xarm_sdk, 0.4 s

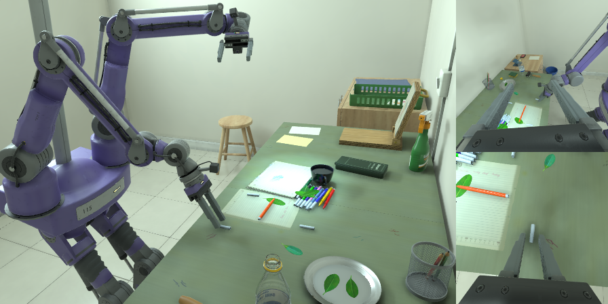R 483 -11 25, 48 2 -88, 4 -100 0, 27. L 444 253 457, 27 -90 -36, -96 -28 0, 80. Camera 896 -767 617, -40 83 -40, 91 41 -6
right.set_servo_cartesian([483.4, -10.5, 25.0, -180.0, -28.7, 2.2])
right.set_gripper_position(292)
left.set_servo_cartesian([443.8, 253.0, 457.2, 179.7, -69.2, -73.2])
left.set_gripper_position(850)

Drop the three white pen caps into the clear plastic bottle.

right.set_servo_cartesian([487.3, -10.3, 14.1, -180.0, -28.7, 2.3])
left.set_servo_cartesian([443.5, 253.1, 457.3, 179.7, -69.2, -73.2])
